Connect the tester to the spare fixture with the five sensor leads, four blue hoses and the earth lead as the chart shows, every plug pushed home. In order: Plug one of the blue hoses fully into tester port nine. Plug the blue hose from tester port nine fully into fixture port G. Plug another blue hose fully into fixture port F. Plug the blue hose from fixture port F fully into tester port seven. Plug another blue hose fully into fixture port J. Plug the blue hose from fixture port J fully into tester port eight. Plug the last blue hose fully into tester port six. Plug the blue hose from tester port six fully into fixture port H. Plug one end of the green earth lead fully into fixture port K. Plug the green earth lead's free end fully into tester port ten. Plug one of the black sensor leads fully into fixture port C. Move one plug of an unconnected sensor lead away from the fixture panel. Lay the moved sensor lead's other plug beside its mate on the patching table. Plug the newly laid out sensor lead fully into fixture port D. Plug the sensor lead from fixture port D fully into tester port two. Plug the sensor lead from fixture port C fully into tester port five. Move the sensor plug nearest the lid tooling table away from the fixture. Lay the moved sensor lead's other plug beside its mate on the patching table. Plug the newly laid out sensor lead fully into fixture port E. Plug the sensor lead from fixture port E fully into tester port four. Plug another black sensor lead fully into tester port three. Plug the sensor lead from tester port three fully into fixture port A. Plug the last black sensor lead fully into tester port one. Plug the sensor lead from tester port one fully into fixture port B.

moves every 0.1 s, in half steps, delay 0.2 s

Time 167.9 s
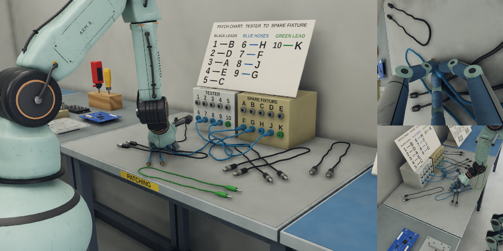C515 R478603564507565576484576436009t500485647i509500643m486500643e463476508

Rt500515495
Rt500515493i488495492m516501493
hold
hold
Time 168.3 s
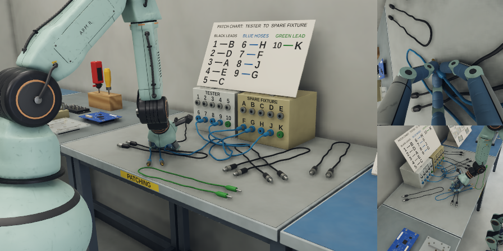C515 R478602564507565576484576437007t500489648i509503643m486502644e463476508

R500492500
R500474500
R499456497t500494500
R498448493t500488502m513497493
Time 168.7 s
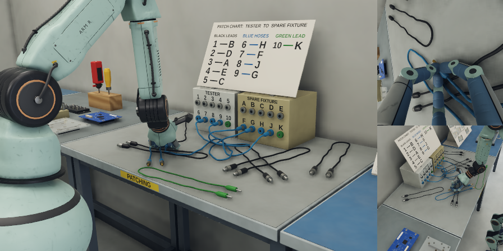C515 R479601564507565576484576436003t500494646i509502643m488504643e463475507

R498466495t500493501i487495492
R500488500t500499500i486498492
Ri487499493m511497495
Rt500502500i487500493
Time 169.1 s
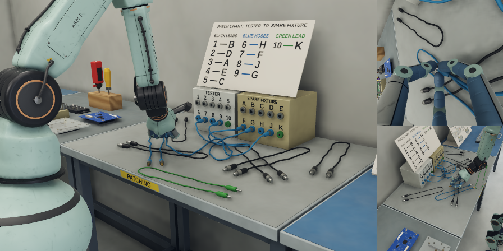C515 R478592563508565575485575436008t500485647i510499642m490504642e457467502

R502498494
R511488478503496499500
R522480461505490498500
R529482449508484497500
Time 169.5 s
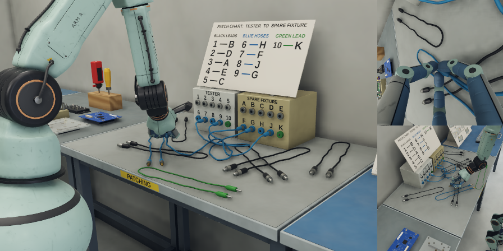C515 R479592563507565576485576436006t500487647i510500642m489504643e457467502

R532490446510478497500
R530496450511474498500
R529498453511470498500
R526500454511468498500
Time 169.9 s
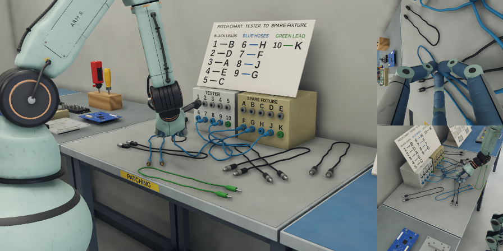C515 R485588552498560580495580440006t500487647i510500643m489504643e462466494

R526504456510464497500
R527506459508460495500
R526508461507458494500
R525510463505454493500
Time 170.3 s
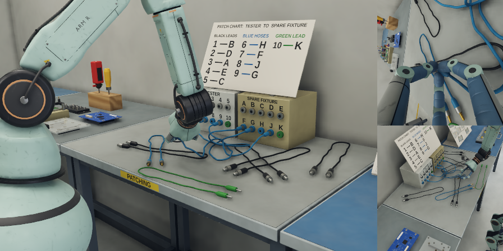C515 R490588542478554582511584448006t500487647i510500643m489503643e473472487

R522510466503454493500
R522512466500454494500
R524514466498454493500
R524516466495452492500
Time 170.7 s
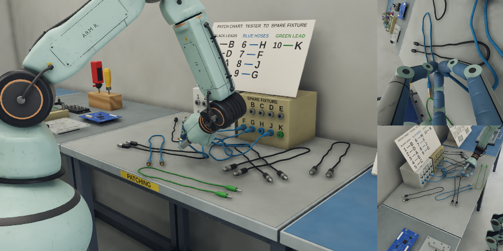C515 R494590533455553572532585458006t500487647i510500643m489503643e481479483

R521516468492452493500
R521520468490454494500
R524526466487458495500
R518532475490470498500
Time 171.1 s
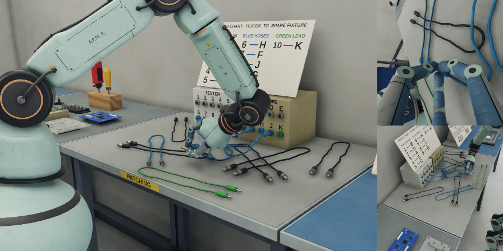C515 R499594525435558550550581470006t500487647i510500643m489503643e487487484

R510534487494482500500
R502522494496492499500
R498508499498496499500
hold
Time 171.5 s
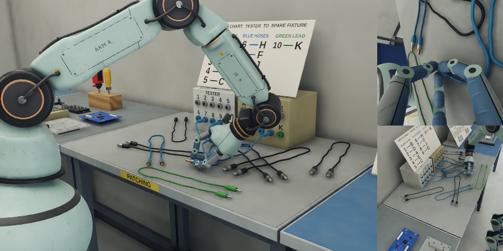C515 R502600520428561532556579475006t500487647i510500642m489503643e491495487

hold
R502500501i491499495m509498496
Ri497500499m503499499
R500500500t500499500i501501500m499501500
Rt500496500i503502500m497502500
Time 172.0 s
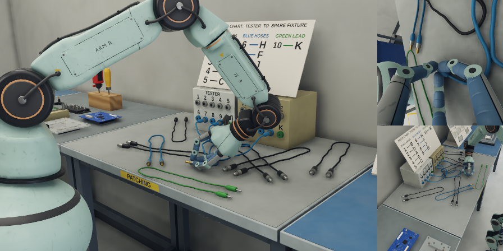C515 R502601520428562531557579476006t500487647i510500642m489503643e491496487

Rt500494500i504503500m495503500
Rt500492500i506506502m493506502
Ri505507503m493506503
Ri504507503m494505503
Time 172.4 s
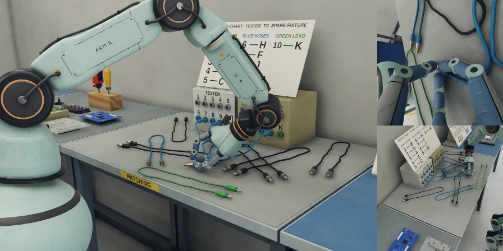C515 R502601520428562531557579476012t500484647i512501642m487505643e491496487

Ri503505502m496504502
hold
R500498500
R500494500i501501501m498504502
